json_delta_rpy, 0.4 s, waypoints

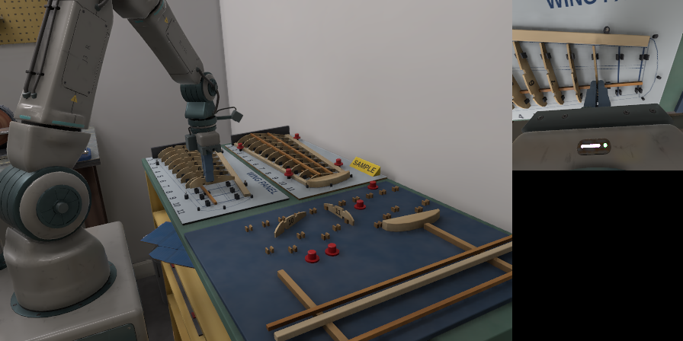R 396 265 44, 0 0 -100, 0 -100 0, 2. Base. Camera 161 -662 387, 34 88 -34, 92 -39 -7

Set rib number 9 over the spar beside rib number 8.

{"arm": {"position": {"x": -0.1, "y": 0.2, "z": -14.4}, "rotation": {"roll": -0.6, "pitch": -0.4, "yaw": -0.5}, "grip": 0.00}}
